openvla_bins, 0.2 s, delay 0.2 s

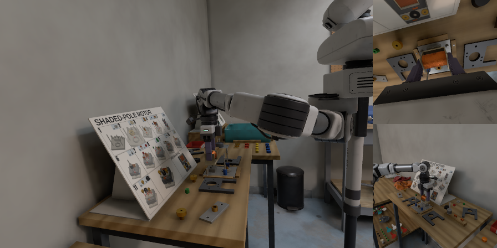R 95 120 818, 7 99 13, 31 -14 94, 57. Base. Camera 304, -7 -99 -13

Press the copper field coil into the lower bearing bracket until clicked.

128 134 129 128 128 128 111 128 128 128
